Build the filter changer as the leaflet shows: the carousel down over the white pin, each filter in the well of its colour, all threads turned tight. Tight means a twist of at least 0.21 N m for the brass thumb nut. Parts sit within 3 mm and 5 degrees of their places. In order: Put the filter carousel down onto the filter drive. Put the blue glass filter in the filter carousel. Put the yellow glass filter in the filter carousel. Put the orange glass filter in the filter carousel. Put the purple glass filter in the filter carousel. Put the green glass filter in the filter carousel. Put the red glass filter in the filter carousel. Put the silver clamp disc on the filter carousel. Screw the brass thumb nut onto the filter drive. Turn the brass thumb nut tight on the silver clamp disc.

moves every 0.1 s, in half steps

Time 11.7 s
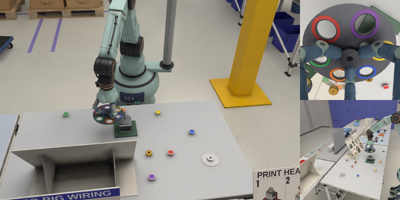C538 R462719497499600500599501514027t500478631i519511632m483510632e477610568

R579484535500432498500
R579492535500438498500
R562506527500460500500i486493491
R540518516502482500500
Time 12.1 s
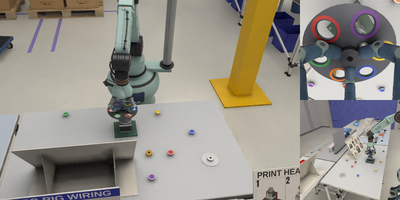C538 R477719503499600499587501550027t500478631i519511632m482510632e482607575

R519514508502494498500
hold
hold
hold
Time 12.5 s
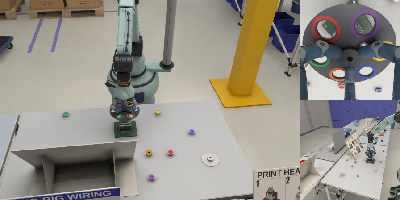C538 R479721504500600500586500551027t500478631i519511632m482510632e482607575

R498506500500502500500
R498512500500504500500
R498518500
R500520500
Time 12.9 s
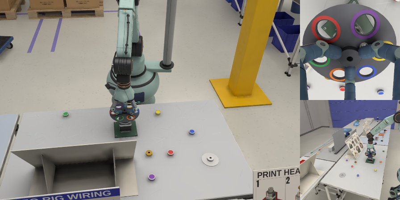C538 R478724504500600500587500550027t500478631i519511632m482510632e482608573

R500512500
hold
hold
R500512500
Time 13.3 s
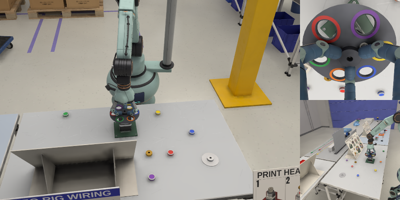C538 R478725504500600500587500550027t500478631i519511632m482510632e482608572

R500526500
R500530498
R500524500
R500520500
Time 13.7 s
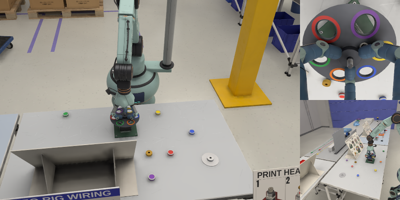C538 R478731504500600500587500550027t500478631i519511632m482510632e482610569

R500516500
R500510500
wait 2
Rt500504498i493497496m507497496
R500500498t500501500i499500500m501500500
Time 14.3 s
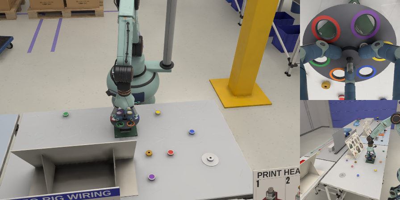C538 R478733504500600500587500550027t500478631i519511632m482510632e482611568

Rt500498500i502501500m498501500
R500500500t500496500i503502500m496502500
Rt500496500i503502500
Rt500498500
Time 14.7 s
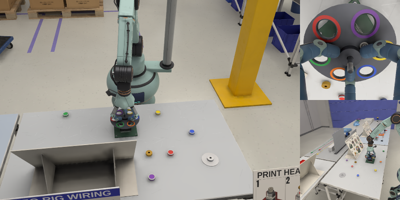C538 R478733503500600500587500550034t500474632i522513632m479512632e482611568

R500496500i501500500
R500476500t500501500
R500456500m499500500
R502450500i500500501
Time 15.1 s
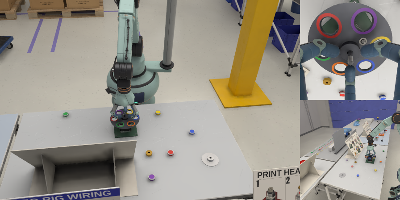C538 R478728503500600500587500550035t500474632i523513632m478513632e482609571

R510456500t500500501
R540472496500504500500t500499501m499501501
R569492494500508500500
R589508492500514500500
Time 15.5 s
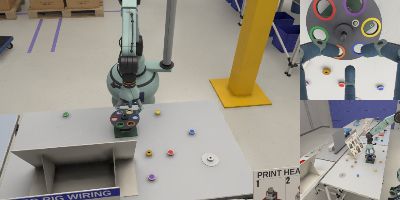C538 R486722503500600500588500547037t500474633i523513632m477513633e484607574

R602516492500518500500
R606522493500522498500
R608526492500524498500
R606528491498526498500
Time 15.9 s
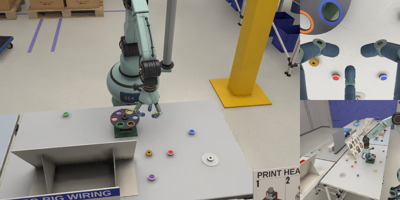C538 R509726501499600500595501532037t500473633i523513632m477513633e492611568

R604528491498526498500
R604530491498526498500
R604532493500526498500
R604536493500526498500
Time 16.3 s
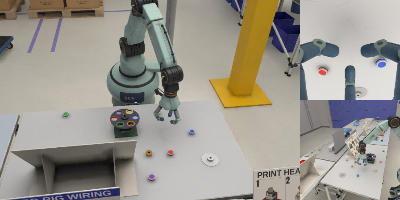C538 R532733499499600500599500513037t500473633i523513632m477513633e502616562

R602536492498524498500
R598538492498520498500
R593542493500518500500
R569540494500512500500
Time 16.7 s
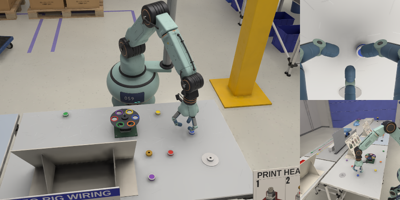C538 R554741498499600500600501497037t500473633i523513632m477513633e514626555

R544534495
R521520498
R506506501498500498500
R500500500
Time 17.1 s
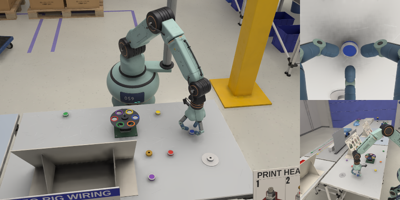C538 R560746497500600500600500495037t500473633i523513632m477513633e518630553

hold
R498502500
R498510500
R498520502t500505500i496498500m504497500
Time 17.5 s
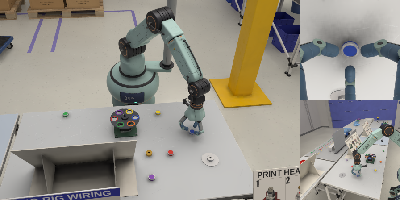C538 R560747497500600500600500494037t500473633i523513632m477513633e518630553

R498526502
R500522500t500505500i496498500m505497500
R500512500t500503500i496498500m505497500
R500504500t500498500i500499500m502499500
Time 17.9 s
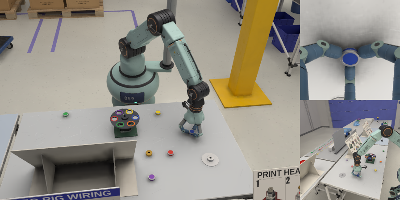C538 R560751497500600500600500495027t500479633i519511633m482511633e519632551

Rt500500499i497498498m503498498
Rt500503497i494497496m506497495
Rt500506496i492496495m508496494
Rt500505497m507496496
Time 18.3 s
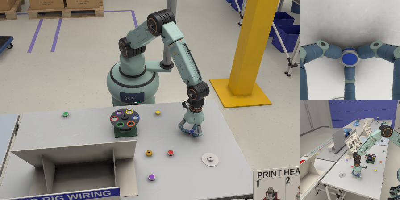C538 R559751498500600500600500495025t500478631i518510632m483510632e519632551

R498498500
R494484501
R485468501
R458458504500504500500t500504498
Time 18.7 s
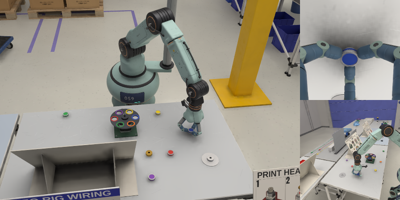C538 R558748498500600500600500495025t500479631i518510631m483509632e517630553

R431458508500508500500
R412460510500512500500
R406464511502516500500
R402466510502518500500
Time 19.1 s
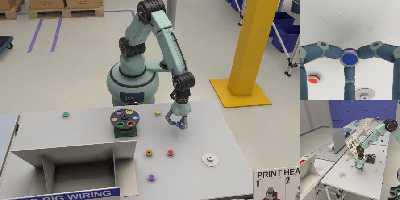C538 R540739500501600500599499486025t500478631i518510631m483509632e507620558

R402468510502518500500
R402470510500516502500
R400472512500516502500
R401476512502518502500
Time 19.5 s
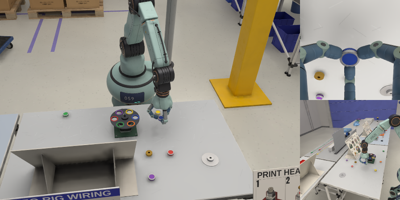C538 R519732502501600499596499473025t500478631i518510631m483509632e495613565

R400480512502518502500
R402484510502514502500
R408490510500512500500
R429502508
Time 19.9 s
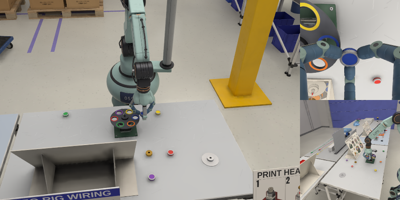C538 R497729504501600500593499462025t500478631i518510631m483509632e488609571

R452510504502504502500
R477508501
R494504501500500502500
hold
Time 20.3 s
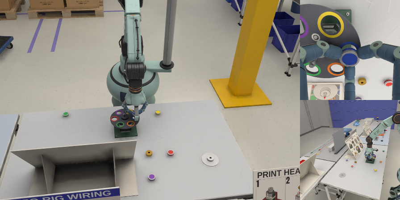C538 R491730505500600500592500461025t500478631i518510631m483509632e486609571

hold
R498504498i494495496m506496496
R499510496
R498514498
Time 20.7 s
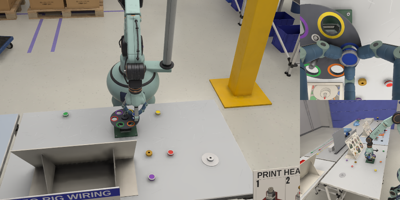C538 R491731505500600500592500461025t500478631i518509631m483509632e486609570

R500512500t500503499i495497498m504497498
R500508500t500501499i498499499m502499499
R500506500t500499500i501501500m499501500
Rt500497500i503502500m497502500
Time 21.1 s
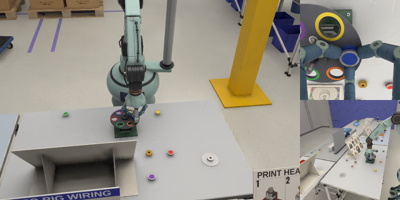C538 R491733505500600500592500461027t500477632i519510631m482509632e486610568

Rt500496500i503502500m496502500
Rt500497500
Ri502501500
R500498500t500499500
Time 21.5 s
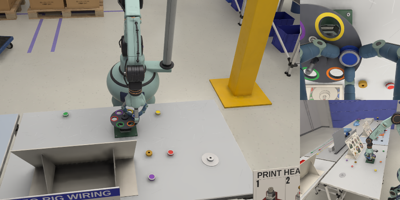C538 R491733505500600500592500461033t500474631i522511631m479511631e486610568

R502482502m499501501
R509466508i501501501m498501501
R527470528t500500501m498501501
R546486546
